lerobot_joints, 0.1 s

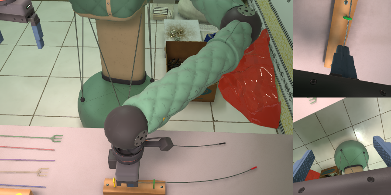R joints 102 30 -85 103 103 -98 74, 726 -19 266, 0 0 -100, 0 -100 0, 110. L joints 85 40 -83 72 84 -92 131, 962 341 60, 0 1 -100, 99 16 0, 0. Torso joints 547. Camera 1341 461 742, -70 -15 -70, -21 98 0
{"right_j1.pos": 102.4, "right_j2.pos": 30.5, "right_j3.pos": -85.3, "right_j4.pos": 103.3, "right_j5.pos": 102.5, "right_j6.pos": -98.0, "right_j7.pos": 74.1, "right_grip.pos": 100, "left_j1.pos": 84.8, "left_j2.pos": 40.4, "left_j3.pos": -82.9, "left_j4.pos": 72.0, "left_j5.pos": 84.5, "left_j6.pos": -92.2, "left_j7.pos": 130.5, "left_grip.pos": 0, "t1.pos": 547.3}

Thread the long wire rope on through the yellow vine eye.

{"right_j1.pos": 102.4, "right_j2.pos": 30.5, "right_j3.pos": -85.3, "right_j4.pos": 103.3, "right_j5.pos": 102.5, "right_j6.pos": -98.0, "right_j7.pos": 74.2, "right_grip.pos": 100, "left_j1.pos": 84.8, "left_j2.pos": 40.0, "left_j3.pos": -82.8, "left_j4.pos": 71.8, "left_j5.pos": 84.3, "left_j6.pos": -92.3, "left_j7.pos": 130.8, "left_grip.pos": 0, "t1.pos": 547.2}
